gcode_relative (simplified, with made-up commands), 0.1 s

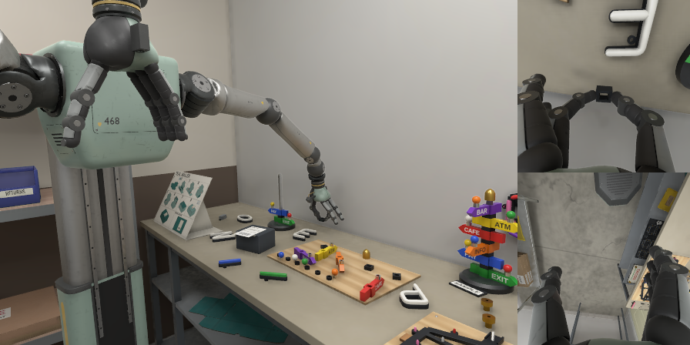R 444 -195 486, 0 0 -100, 0 100 0, 126, tips 0 -75 145, 23 74 147, 0 74 147, -23 74 147. L 157 880 72, 2 18 -98, -99 13 1, 20, tips 0 20 145, 23 -87 140, 0 -18 146, -23 -89 140. Base. Camera 880 -448 485, -63 77 -13, 78 63 -4

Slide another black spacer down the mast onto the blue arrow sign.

T2 G91 G1 X-4.1 Y-6.9 Z24.4 A0.0 B0.0 C0.0 S4.6
T2 M100 (index) 0.0 1.8 1.0
